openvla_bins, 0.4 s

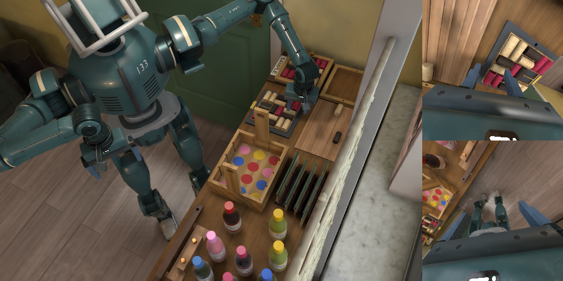R -257 68 1050, 13 55 82, -90 42 -13, 110. L 322 -119 1430, 4 50 87, -97 -19 15, 51. Base. Camera 1221, -13 -55 -82

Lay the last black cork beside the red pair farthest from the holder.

128 128 128 128 128 128 255 153 145 114 124 99 75 118 128 128 128
